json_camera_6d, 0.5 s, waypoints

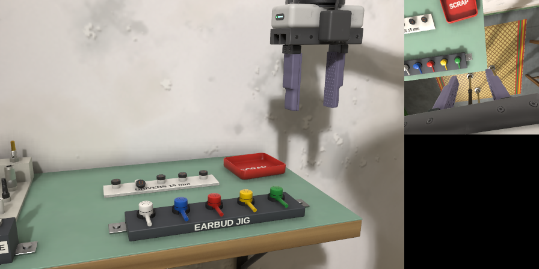R 149 -47 516, 0 97 25, 93 -9 35, 53. Camera 240, 0 -97 -25
{"arm": {"position": [0.149, -0.047, 0.516], "rotation": [-0.359, -0.231, 0.904, 0.933, -0.093, 0.347], "gripper": 0.053}}

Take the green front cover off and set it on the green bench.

{"arm": {"position": [0.095, 0.007, 0.524], "rotation": [-0.283, -0.243, 0.928, 0.959, -0.069, 0.274], "gripper": 0.053}}
